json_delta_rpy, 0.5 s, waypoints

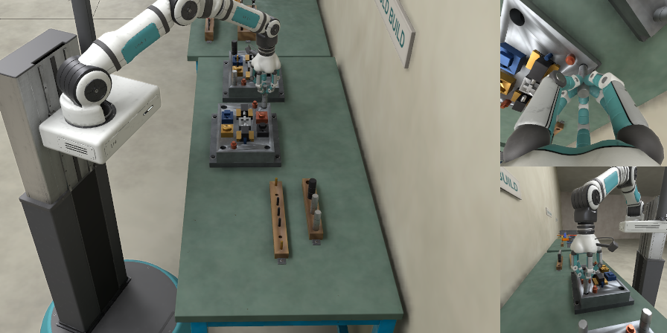R 343 639 1002, 0 0 -100, 98 17 0, 14, tips 0 -15 146, 14 -5 147, 9 12 146, -9 12 146, -15 -5 147. Base. Camera 1019 -1078 2164, -30 71 -64, 92 40 1

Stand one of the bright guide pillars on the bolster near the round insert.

{"arm": {"position": {"x": 0.1, "y": 0.4, "z": -7.5}, "grip": 0.00, "thumb": {"thumb_x": 0.0, "thumb_y": 18.7, "thumb_z": -12.2}, "index": {"index_x": -29.3, "index_y": 9.9, "index_z": -22.3}, "middle": {"middle_x": -16.3, "middle_y": -23.7, "middle_z": -20.0}, "ring": {"ring_x": 15.9, "ring_y": -22.7, "ring_z": -19.8}, "little": {"little_x": 28.4, "little_y": 7.8, "little_z": -21.0}}}
